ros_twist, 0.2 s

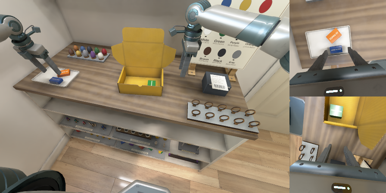R 698 -48 125, 0 1 -100, 99 14 0, 53. L 583 667 85, 17 -1 -98, -1 -100 0, 86. Base. Head 13 48. Camera 132 20 528, 65 15 -75, 22 -97 0

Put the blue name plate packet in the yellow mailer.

right_twist: {linear: {x: 0.001, y: 0.002, z: 0.000}, angular: {x: 0.00, y: 0.00, z: 0.00}}
right_gripper: {position: 0.053}
left_twist: {linear: {x: -0.002, y: 0.014, z: -0.090}, angular: {x: 0.00, y: 0.00, z: 0.00}}
left_gripper: {position: 0.086}
cmd_vel: {linear: {x: 0.000, y: 0.000}, angular: {z: 0.00}}
head: {pan: 0.00, tilt: 0.00}
